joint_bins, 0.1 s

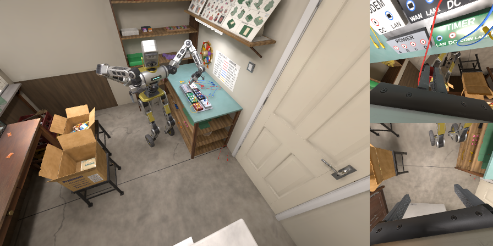R joints -16 135 39 99 -45 96 -147, 371 -282 1192, 0 0 -100, 0 100 0, 110. L joints 9 133 -42 122 -37 75 33, 177 388 983, -39 -37 -84, 70 -72 0, 11. Torso joints 396. Base. Camera 1276 -568 1882, -53 43 -73, 61 79 2

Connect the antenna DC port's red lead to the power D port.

128 128 128 128 128 128 128 255 127 127 129 127 129 129 128 0 128 128 128 136
